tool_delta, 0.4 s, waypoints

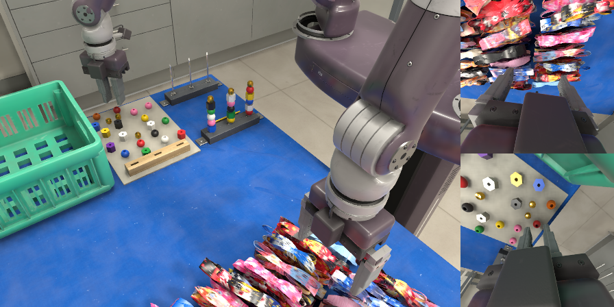R -292 516 763, 0 100 0, -97 0 24, 26. L 146 459 280, 0 100 0, -56 0 83, 94. Base. Camera 566, 0 68 73, 100 0 0

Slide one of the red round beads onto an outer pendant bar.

R501499528500500494500 L500500500500500500500 B500500500
